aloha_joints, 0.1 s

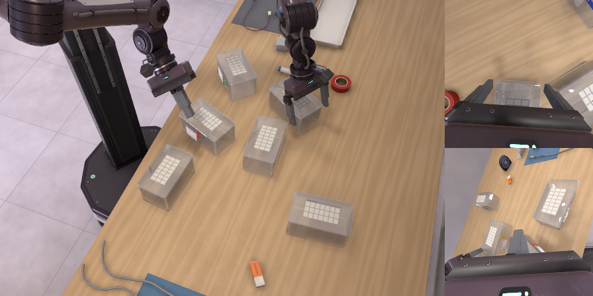R joints 98 -12 -115 100 -78 -39 64, 447 98 178, 69 5 -72, -42 -78 -46, 0. L joints 90 64 -122 85 -39 -6 -67, 552 423 71, 35 1 -94, 3 -100 0, 110. Torso joints 851. Camera 1125 -187 1032, -51 28 -81, 53 85 -4
[1.569, 1.115, -2.129, 1.477, -0.686, -0.097, -1.174, 1.00, 1.705, -0.218, -2.006, 1.754, -1.367, -0.684, 1.124, 0.00, 0.851]

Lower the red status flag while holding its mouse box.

[1.612, 1.160, -2.118, 1.539, -0.737, -0.115, -1.174, 1.00, 1.700, -0.170, -1.989, 1.781, -1.329, -0.670, 1.109, 0.00, 0.852]
